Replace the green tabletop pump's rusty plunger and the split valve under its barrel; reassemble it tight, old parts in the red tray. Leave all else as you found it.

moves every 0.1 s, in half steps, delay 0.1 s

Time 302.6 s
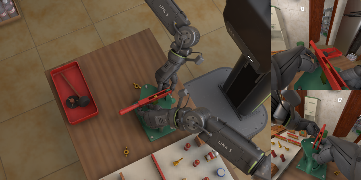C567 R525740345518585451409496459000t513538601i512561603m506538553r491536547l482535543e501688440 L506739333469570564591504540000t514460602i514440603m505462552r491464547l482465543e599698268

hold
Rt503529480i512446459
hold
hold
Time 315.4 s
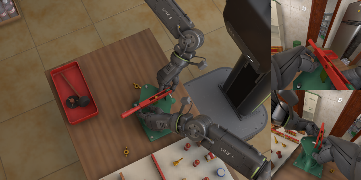C567 R526740345513591461409496460000t513540600i513563602m506538553r491536547l482535543e502684434 L506740333466558574592502540000t514458601i514438603m505462552r491464547l482465543e603704267

R506512499508500499500e507478483 L506514499508500499500
Re507476483 L506512499
R504510498506500499500 Lt501472479
R503510500503500500500e504490491 L503510500501500498500
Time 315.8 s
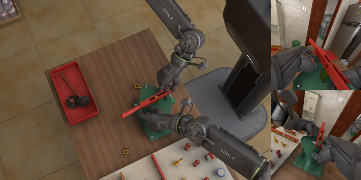C567 R526741345513592463408497460000t513540600i513564602m506538553r491536547l482535543e503681432 L506740333466556576592502540000t514458601i514438603m505462552r491464547l482465543e604706267

L503512500
hold
hold
hold
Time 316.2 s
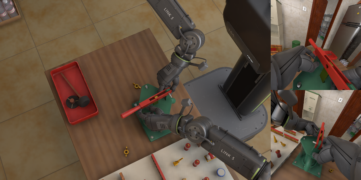C567 R526740345512592463408496460000t513540600i513563602m506538553r491536547l482535543e503679432 L506741333466555576592502540000t514458601i514438603m505462552r491464547l482465543e604706267

R504510498506500499500 L506512499502500497500
R504510498507500500500 L504512498507500498500
R504510498507500500500
L504510498506500499500
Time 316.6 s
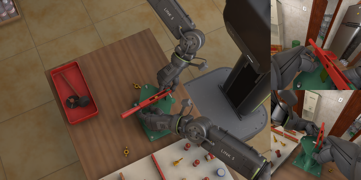C567 R526740345512593464408496460000t513540600i513563602m506538553r491536547l482535543e504678431 L506741333466554576592501540000t514458601i514438603m505462552r491464547l482465543e604706267

R506512499
L506512499
L504514501
hold
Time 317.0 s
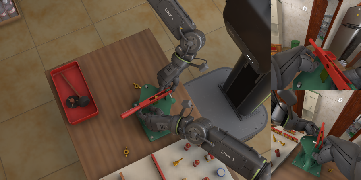C567 R526740345511593465408496460000t513540600i513563602m506538553r491536547l482535543e504678431 L506741333465553578592501540000t514458601i514438603m505462552r491464547l482465543e604707267

hold
Rt503526482
hold
hold
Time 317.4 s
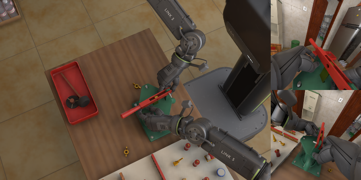C567 R526741345511593465408496460000t513540600i513564602m506538553r491536547l482535543e504678431 L506741333465552578592501540000t514458601i514438603m505462552r491464547l482465543e604707267

L504512498501500498500
R504512498506500499500e505494484 L504512498504500498500
R505512496507500500500e507482480 L504512498506500499500
Re510478480 L504512498506500499500
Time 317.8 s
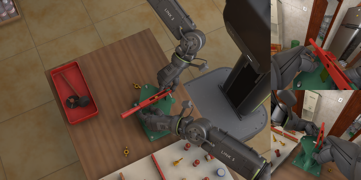C567 R526741345511593465408496460000t513540600i513563602m506538553r491536547l482535543e504678430 L506741333465552578592502540000t514458601i514438603m505462552r491464547l482465543e605708267

R504510498
hold
R504512498 L504514498
hold
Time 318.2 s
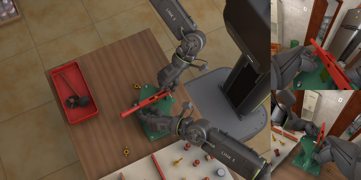C567 R526741345511594467408496461000t513540600i512563602m506538553r491536547l482535543e505674429 L506741333465550579592501540000t514458601i514438603m505462552r491464547l482465543e605709267

hold
hold
R501508498 L501508498501500498500
R500504497502500501500 L500504497
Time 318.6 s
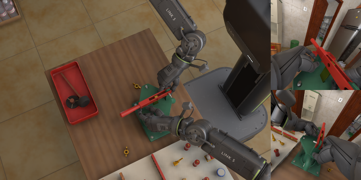C567 R526741345511594467408496461000t513540600i512563602m506538553r491536547l482535543e505674429 L506741333465550579592502540000t515458601i514438603m505462552r491464547l482465543e605709267

R495500496e502496497 L495498496
R494496495500500500500e503494500 L494492495500500500500
R495492494e503492500 L495488494
R495486496e503490502 L496480495t505470478i513554458
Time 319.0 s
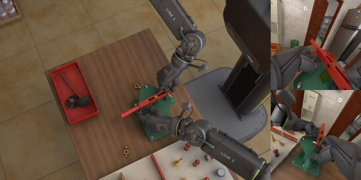C567 R525741345510594467408496461000t513539601i512562602m506538553r491536547l482535543e505674429 L506741333465550579592501540000t512459601i513439603m505462552r491464547l482465543e605709267

R498484499t504530480 L500480497t506468476
R498486499 L502484497
L502488497
Lt508466475
